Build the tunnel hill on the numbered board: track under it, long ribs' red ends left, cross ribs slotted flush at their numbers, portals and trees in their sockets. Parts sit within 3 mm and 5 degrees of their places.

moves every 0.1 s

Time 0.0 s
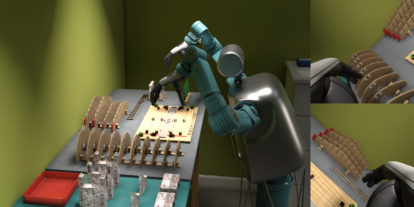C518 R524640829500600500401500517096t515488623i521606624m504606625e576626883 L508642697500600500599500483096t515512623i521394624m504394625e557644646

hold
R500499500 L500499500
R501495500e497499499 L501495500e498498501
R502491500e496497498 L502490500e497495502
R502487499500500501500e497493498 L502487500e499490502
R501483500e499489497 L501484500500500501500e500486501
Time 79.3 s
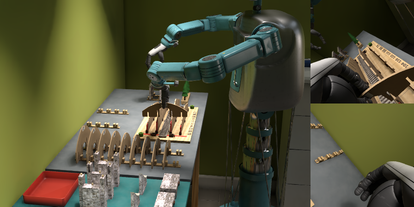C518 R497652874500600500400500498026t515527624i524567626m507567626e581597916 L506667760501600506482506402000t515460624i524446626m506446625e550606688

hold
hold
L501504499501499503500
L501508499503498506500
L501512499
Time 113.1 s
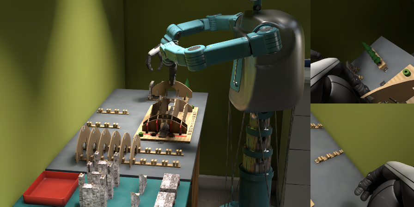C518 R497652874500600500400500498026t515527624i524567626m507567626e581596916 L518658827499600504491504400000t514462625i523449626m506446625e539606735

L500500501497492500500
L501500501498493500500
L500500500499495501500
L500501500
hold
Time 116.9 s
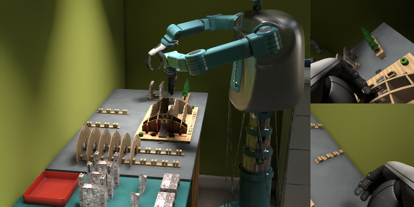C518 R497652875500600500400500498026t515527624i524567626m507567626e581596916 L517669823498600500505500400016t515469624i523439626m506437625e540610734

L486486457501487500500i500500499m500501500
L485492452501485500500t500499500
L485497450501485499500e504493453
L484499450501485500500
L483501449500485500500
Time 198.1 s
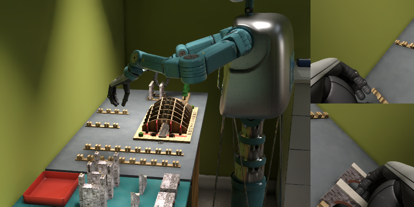C518 R507682900497600501402497517026t515527624i524567626m507567626e600610891 L458650717500600500593500464014t515468624i524438625m507439626e528597652

hold
Rt500503500i500496500m500497500
Rt500506500i500494500m500494500
Ri500494500
Rt500505500i500494500m500494500
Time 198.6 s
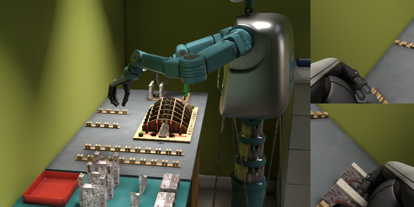C518 R507682900497600501402497517015t515532624i524561626m507562626e600610891 L459650717500600500593500464014t515468624i524438625m507439626e528597652

Rt500504500i500494500m500494500
Rt500504500i500494500m500494500
Rt500504500i500493499m500494499
Rt500499500i500498499m500494499
R500501500t500504499i500497499m500498499
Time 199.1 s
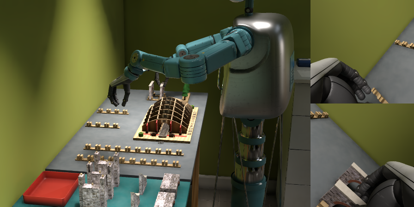C518 R507682900497600501402497517008t515532625i524555626m507555626e600610891 L459650717500600500593500464014t515468624i524438625m507439626e528597652

Rt501509497i499497498m500498498
Ri499497499m499499499
Ri499496499m499497499
hold
hold
R500495500t501511497i499493498m500494498
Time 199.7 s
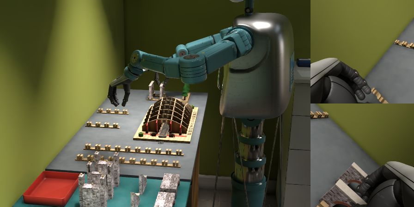C518 R507682900497600501402497517006t515535624i524556626m506556626e600610891 L459650717500600500593500464014t515468624i524438625m507439626e528597652

R500488500t501516495i498491497m500492496
R500481500e502489504
R500478497499499500500t501517494 L500500500
R500475484499495499500
R500474468500491499500
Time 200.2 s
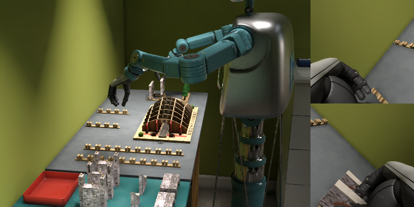C518 R507672898498600500401498514005t515535624i524555626m507555625e601606893 L458650717500600500593500464014t515468624i524438625m507439626e528597652

R499477456500487500500
R500482450500485500500
R500485447500484500500
R500485447500484500500
R500485447499484500500e488496498
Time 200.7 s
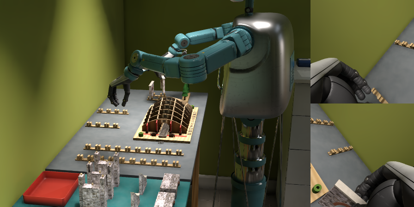C518 R506662872497600500401497488005t515535624i524555626m507555625e600604893 L458650717500600500593500464014t515468624i524438625m507439626e528597652

R499485447499484500500e485495497
R499485447499484499500
R500485447500485499500
R500485447500485500500
R500485447499484500500
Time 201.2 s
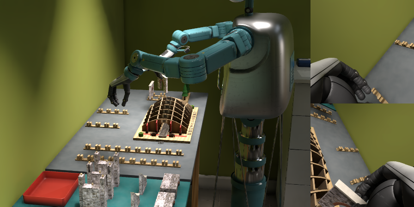C518 R506654843498600500408498460005t515535624i524555626m507555625e591602891 L458650717500600500593500464014t515468624i524438625m507439626e528597652

R500486447499484500500
R499486448500484500500e472496486
R499487447500484500500t503516495e470496483
R500490447500484500500e470498480
R500495446499484500500e470501476
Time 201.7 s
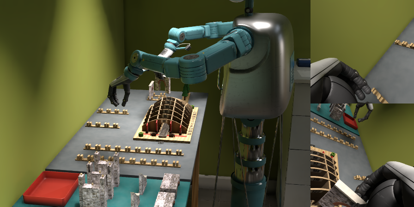C518 R505648815498600499424498435005t515535624i524555626m507555625e575601882 L458650717500600500593500465014t515468624i524438625m507439626e528597652

R500499446499484500500e470502473
R500504445500484500500
R499508446500484500500
R500512447499485500500
R500515448499485500500
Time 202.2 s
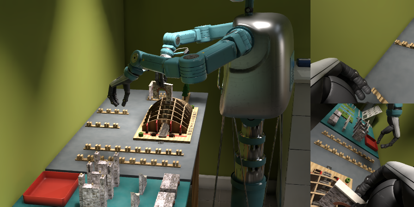C518 R504650786499600498446498416005t516535624i524555626m507555625e560604866 L458650717500600500593500465014t515468624i524438625m507439626e528597652

R500516448500485500500
R500517448500484501500
R500517448499485501500
R500519449499485501500e487508453
R500525456500487501500
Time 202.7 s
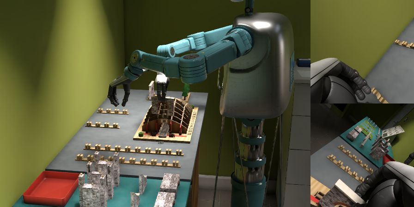C518 R504660758500600497472497404005t516535624i524555626m507555625e550610842 L458650717500600500593500465014t515468624i524438625m507439626e528597652

R500532465500490500500
R500533479500494500500
R500528491
R500518498500499501500
R500510500
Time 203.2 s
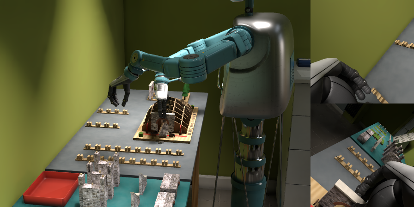C518 R504674748500600498483498402005t516535624i524555626m507555625e550617828 L458650717500600500593500464014t515468624i524438625m507439626e528597652

R499504500
R500502500
R500501500
hold
hold
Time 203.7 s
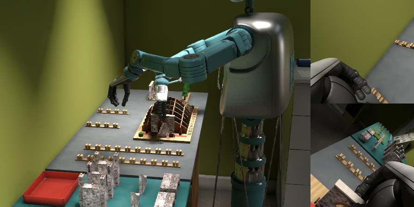C518 R504676748500600498483498402005t516535624i524555626m507555625e550618828 L458650717500600500593500464014t515468624i524438625m507439626e528597652

hold
hold
R500504500499501499500
R500508501498501499500
R500511501
R500512501
